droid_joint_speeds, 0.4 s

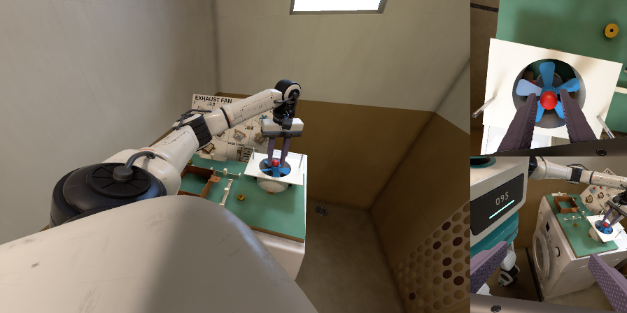R joints 93 54 -52 101 -35 92 -47, 335 -119 442, -26 77 -58, 92 38 8, 128. L joints 62 60 -46 73 -109 105 71, 496 491 121, 0 -1 -100, -91 42 0, 36. Torso joints 402. Base. Head 63 36. Camera 110 78 537, 37 72 -58, 89 -46 0

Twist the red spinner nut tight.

[0.00, 0.00, 0.00, 0.00, 0.00, 0.00, 0.00, 0.00, -0.06, -0.02, 0.10, 0.02, -0.05, 0.03, 1.37, 1.00, 0.000, 0.000, 0.000, 0.000, 0.00, 0.00]
